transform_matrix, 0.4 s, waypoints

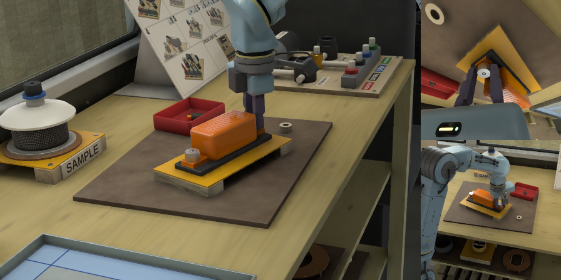R 504 -182 926, 1 0 -100, -72 69 -1, 25. Camera 97 807 1331, 42 -83 -38, -90 -43 -6
matrix: -0.690 -0.723 0.008 0.504 -0.723 0.690 -0.003 -0.182 -0.003 -0.008 -1.000 0.926; gripper: 0.025

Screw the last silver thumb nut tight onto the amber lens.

matrix: 0.008 -1.000 0.007 0.500 -1.000 -0.008 0.000 -0.191 0.000 -0.007 -1.000 0.926; gripper: 0.038
